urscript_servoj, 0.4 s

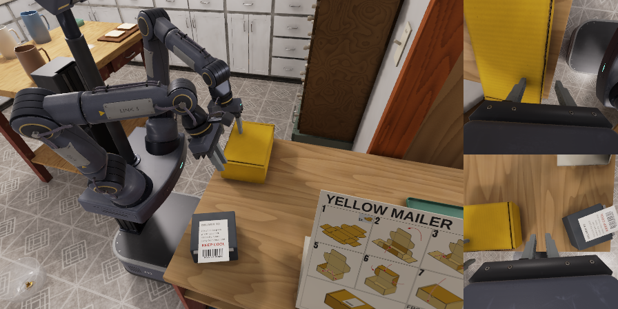R joints -18 6 5 93 -27 71 25, 456 -173 170, 34 1 -94, 2 -100 -1, 18. L joints -61 20 -34 99 -12 66 -58, 417 67 90, 17 0 -99, -99 -2 -17, 60. Torso joints 373. Base. Camera 643 -660 710, -22 68 -70, 97 26 -5
servoj([-0.3183, 0.1080, 0.0844, 1.6184, -0.4694, 1.2362, 0.4333]) # right
rq_move(213) # right
servoj([-1.0605, 0.3531, -0.6021, 1.7205, -0.2096, 1.1468, -1.0097]) # left
rq_move(116) # left
set_torso([0.373])
set_base([0.000, 0.000, 0.0000])

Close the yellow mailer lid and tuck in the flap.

servoj([-0.3178, 0.1095, 0.0840, 1.6171, -0.4689, 1.2358, 0.4326]) # right
servoj([-1.0385, 0.3751, -0.5958, 1.7141, -0.1890, 1.1548, -1.0279]) # left
rq_move(117) # left
